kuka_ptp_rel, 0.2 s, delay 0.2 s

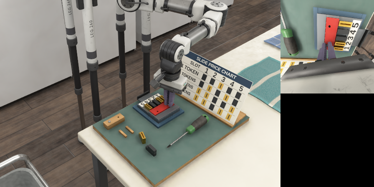R joints -43 87 88 113 -88 -94 -7, 685 -105 61, 0 1 -100, -89 -46 0, 7. Torso joints 664. Camera 1483 -721 915, -66 41 -63, 52 85 0

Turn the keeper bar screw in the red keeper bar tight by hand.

PTP_REL {A1 0.36, A2 -0.04, A3 -0.12, A4 -0.69, A5 -0.59, A6 -0.38, A7 24.34}
GRIP(0.0)
